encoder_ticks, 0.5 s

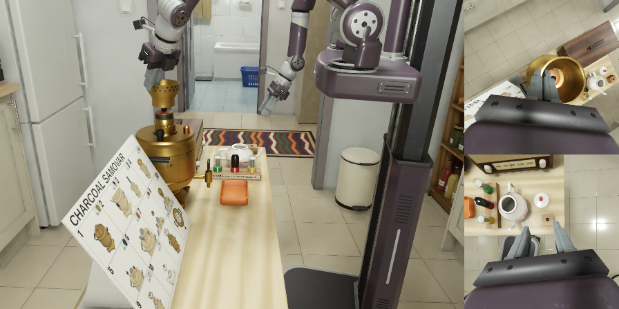R joints 31 5 95 78 126 29 3, 343 -258 185, 47 17 -87, 35 -94 0, 46. L joints 14 42 3 97 51 25 94, 583 247 379, 43 -23 -87, -46 -89 1, 7. Torso joints 851. Base. Camera 122 1208 608, 21 -90 -38, -97 -24 2
2404,2108,3134,2930,3484,2376,2077,46,2212,2520,2077,3150,2626,2334,3122,7,851,0,0,2048

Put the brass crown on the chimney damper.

2405,2108,3135,2930,3483,2376,2077,46,2218,2548,2086,3129,2647,2345,3103,0,851,0,0,2048
